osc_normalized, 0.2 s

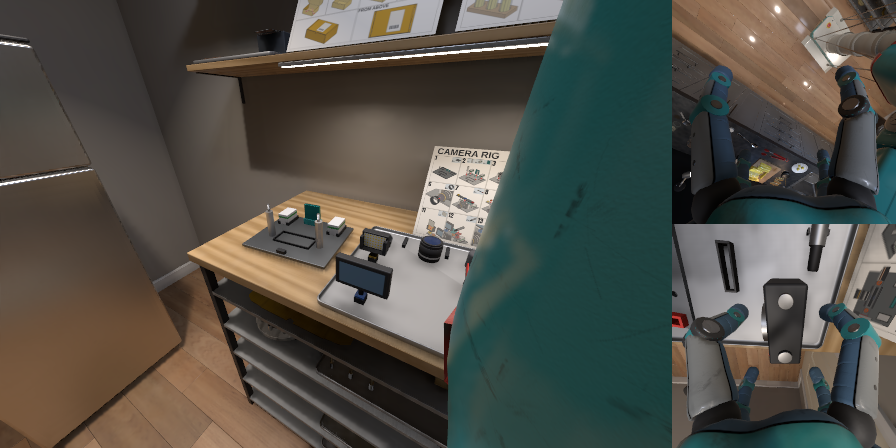R -141 -692 114, 0 0 -100, -56 -83 0, 98, tips 0 -56 123, 56 0 123, 0 56 123, -56 0 123. L 323 424 627, 0 0 -100, 0 -100 0, 126, tips 0 73 123, 73 0 123, 0 -73 123, -73 0 123. Base. Head -55 28. Camera 127 -75 387, 51 -72 -47, -82 -57 0

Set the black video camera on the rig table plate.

[0.003, -0.005, -0.144, -0.008, 0.012, -0.014, -0.40, 0.000, 0.030, 0.000, -0.027, 0.000, 0.000, 0.000, -0.033, 0.000, 0.027, 0.000, 0.000, 0.000, 0.000, 0.000, 0.000, 0.000, 0.000, -1.00, 0.000, 0.000, 0.000, 0.000, 0.000, 0.000, 0.000, 0.000, 0.000, 0.000, 0.000, 0.000, 0.000, 0.000, 0.000, 0.000, 0.000]
